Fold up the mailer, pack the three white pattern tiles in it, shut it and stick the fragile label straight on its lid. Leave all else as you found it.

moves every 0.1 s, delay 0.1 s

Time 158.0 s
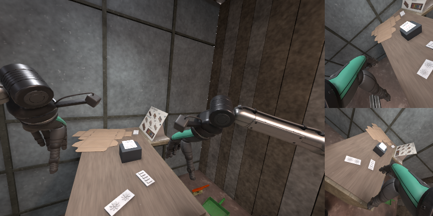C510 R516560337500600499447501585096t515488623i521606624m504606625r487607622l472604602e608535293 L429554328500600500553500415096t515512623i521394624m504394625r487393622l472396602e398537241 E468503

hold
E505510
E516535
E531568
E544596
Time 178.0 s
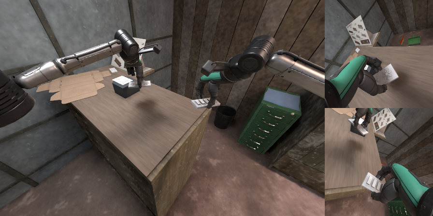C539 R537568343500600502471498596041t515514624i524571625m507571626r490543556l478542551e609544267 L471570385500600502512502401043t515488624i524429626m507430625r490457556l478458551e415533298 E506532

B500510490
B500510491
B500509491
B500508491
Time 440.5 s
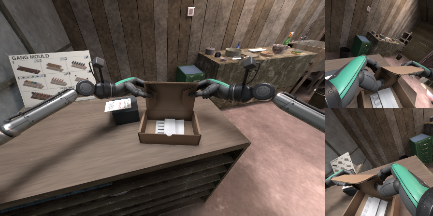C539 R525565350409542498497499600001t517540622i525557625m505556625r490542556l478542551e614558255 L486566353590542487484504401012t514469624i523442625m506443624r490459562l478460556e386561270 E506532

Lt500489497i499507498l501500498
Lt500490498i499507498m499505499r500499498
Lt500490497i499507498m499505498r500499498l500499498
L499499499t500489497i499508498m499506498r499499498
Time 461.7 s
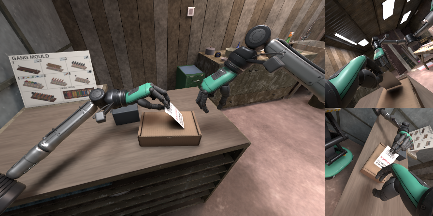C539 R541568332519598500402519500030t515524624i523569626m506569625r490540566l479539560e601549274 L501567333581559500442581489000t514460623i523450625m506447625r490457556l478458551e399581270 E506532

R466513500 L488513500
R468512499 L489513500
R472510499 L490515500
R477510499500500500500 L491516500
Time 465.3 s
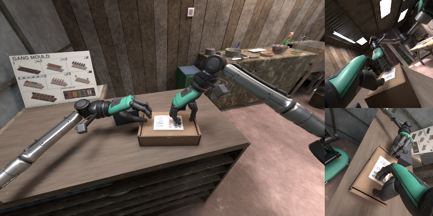C539 R518583333518598501402518500030t515524624i524569625m507570625r490540566l479539560e591555280 L481580333579562501438578492014t516468624i524438625m506439625r490460566l479461559e392580261 E506532

L457503501504504507500
R500508501m500504502 L467509501503503509500
R501507502 L482514501502502510500
R501507504m500505502 L496519501501501511500
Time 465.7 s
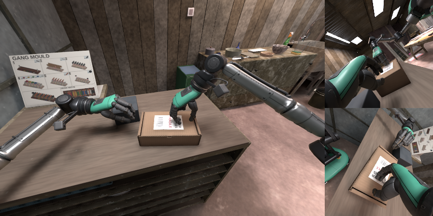C539 R518582333518598501402518500030t515524624i523569626m506569626r490540566l479539560e591555280 L465582333572569501431572499014t515468624i524438625m506439625r490460566l479461559e386575259 E506532

R501506505 L505523502500501512500
R500506508 L511521502499500510500e502497506
R499506510i501510501 L515517502499500506500e503500506
R492507508m499504501 L512511502500500503500
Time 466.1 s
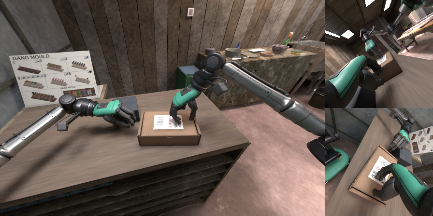C539 R518582334518598501402518499031t515524624i524570626m507570626r490540566l479539560e590555281 L465590334561580500420561500014t515468624i524438625m506439625r490460566l479461559e386573261 E506532

R484507506 L508506501
R477507504i500509501 L504502502
R474507502m500505501
R473507501i501511501m501505501 Lm500496501
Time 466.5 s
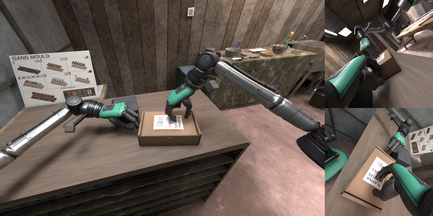C539 R513582336518598501402518499029t515524624i524568625m505569625r490540566l479539560e585554284 L469593334558581501419558500013t515468624i524438625m506442624r490460566l479461559e387574262 E506532

R473506501 Lm500496502
R473506500i502513502m501506502 Lm501495502
R474504500 L501501500m501494502
R479500499e486494506
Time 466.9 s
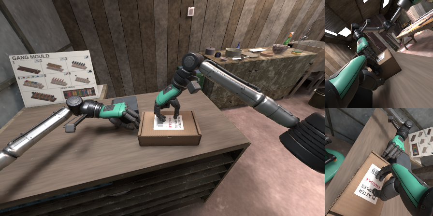C539 R502582336519598500402519500030t515524624i523569625m506569625r490540566l479539560e578554287 L469593334559581501419559500013t515468624i524438625m506441624r490460566l479461559e387574262 E506532

R488495497 Lm500494502
R510491493 Lm500494502
R532490489i500498500m500498499
R547493485i499492499m500496499 Lm500499500
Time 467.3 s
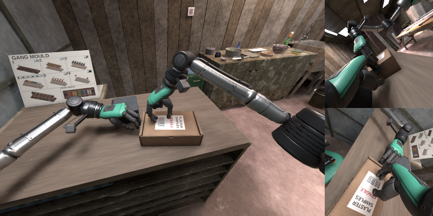C539 R498580334519598500402519499038t515524624i525579627m507574627r490540566l479539560e576552287 L469593333559581500419559500015t515468624i524438625m507436626r490460566l479461559e388574261 E506532

R549498484i499491499m500496499 Lm500501500
R539507488i499494499
R522514493 Lm500501500
R502513497
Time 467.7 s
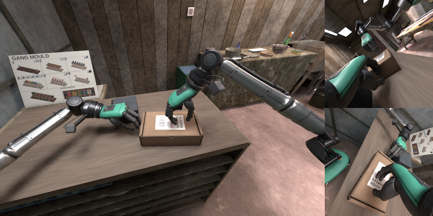C539 R516580329519598501402519500031t515524624i524570626m507570626r490540566l479539560e591555280 L469593333558581500419558500015t515468624i524438625m506437626r490460566l479461559e387574261 E506532

R487507499 Lm500501499
R478504499
R474503500
R472503500i501504501m500503501
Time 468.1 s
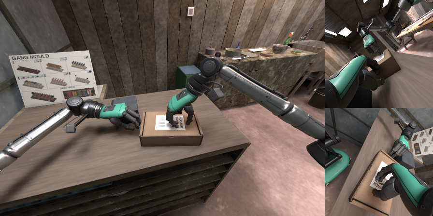C539 R513583328519598500402519500027t515524624i523566625m507567625r490540566l479539560e590556280 L469593333558581500419558500014t515468624i524438625m506438625r490460566l479461559e387574261 E506532

R472503500i501505501m500504501e482497510
R472503500i501506502m500505502
R473503500i501507502
R477503500i501508502m500506502
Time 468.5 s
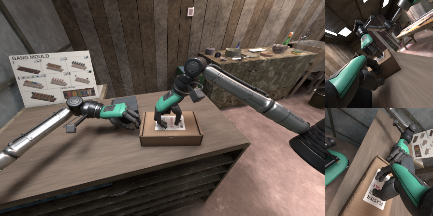C539 R503583328519598500402519500027t515524624i523565624m506567624r490540566l479539560e582555284 L469593333558581500419558500014t515468624i524438625m506438625r490460566l479461559e387574261 E506532

R481503500i501509501
R488503501i501509501m500506502
Ri501509501
hold
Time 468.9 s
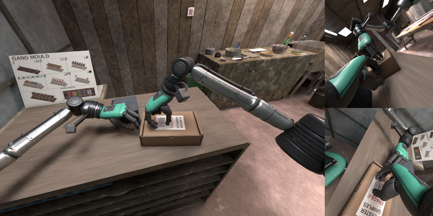C539 R495583328519598500402519500029t515524624i524568625m506568625r490540566l479539560e577555287 L469593333558581500419558500014t515468624i524438625m506438625r490460566l479461559e387574261 E506532

R499504500i501508502m500506502
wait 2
R500500500i501508501 L497498501
R501496500 L494495501
R507488501 L490490501
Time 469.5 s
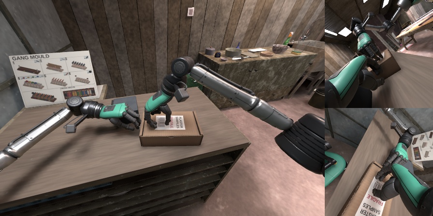C539 R495582328519598500402519500031t515524624i524571626m506571626r490540566l479539560e577555287 L469593333558581500419558500014t515468624i524438625m506438625r490460566l479461559e387574261 E506532

R515481502i500497500m501500500 L489486500t500503500i500497500m500497500
R527477502i499494499m500496499 L491480499t500509500i500491500m500491500
R537478503i499494499 L495477499t500512500i500488500m500488500
R545479505m500497499 L497475499
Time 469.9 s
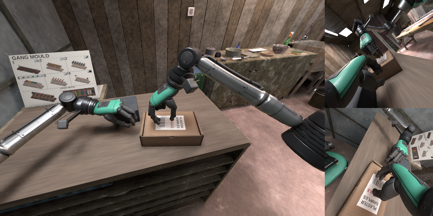C539 R501576328519598500402519500033t515524624i524573626m507573626r490540566l479539560e581552286 L465588333559581500419559500021t515471624i524435625m506434625r490460566l479461559e386571261 E506532

R547480505 L498474500
R548480505e525490488 L498474500
R547481505e524490487 L498474499
R546482505e521489488 L498475499
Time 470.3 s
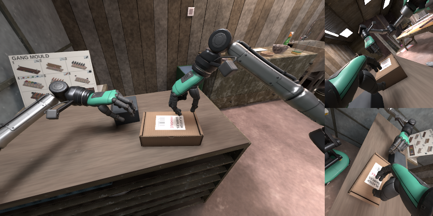C539 R520568330519598501402519500031t515524624i524570625m507570625r490540566l479539560e591549281 L464577333558581500419558500039t515480624i524426625m506426625r490460566l479461559e384568262 E506532

R542483504e516492490 L499477500
R532487503e511494493 L499483500
R521492502 L499489500
R510496501 L499494500
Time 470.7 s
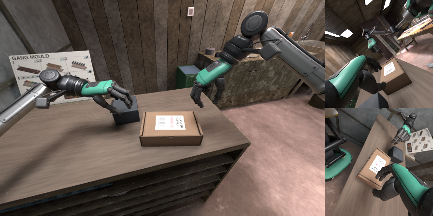C539 R537561332519598500402519500030t515524624i524570625m507570625r490540566l479539560e598546277 L463568333558581500419558500039t515480624i524426625m506426625r490460566l479461559e384565263 E506532

R503498500
R500499500
hold
hold
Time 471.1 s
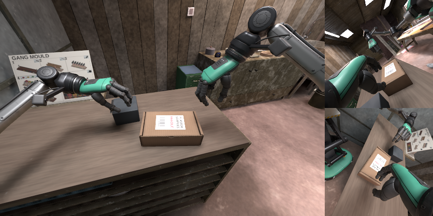C539 R540560332519598500402519500030t515524624i524570625m507570625r490540566l479539560e599545276 L463566333558581500419558500039t515480624i524426625m506426625r490460566l479461559e384565264 E506532

hold
hold
hold
hold
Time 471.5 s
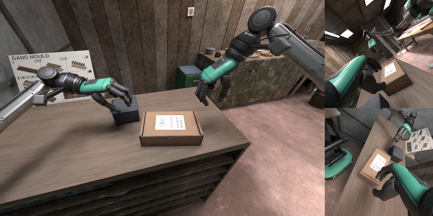C539 R540560332519598500402519500030t515524624i524570625m507570625r490540566l479539560e599545276 L463566333558581500419558500039t515480624i524426625m506426625r490460566l479461559e384565264 E506532

hold
hold
hold
hold
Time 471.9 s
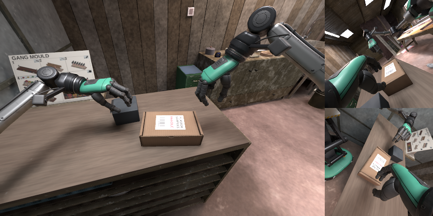C539 R540560332519598500402519500030t515524624i524570625m507570625r490540566l479539560e599545276 L463566333558581500419558500039t515480624i524426625m506426625r490460566l479461559e384565264 E506532

done
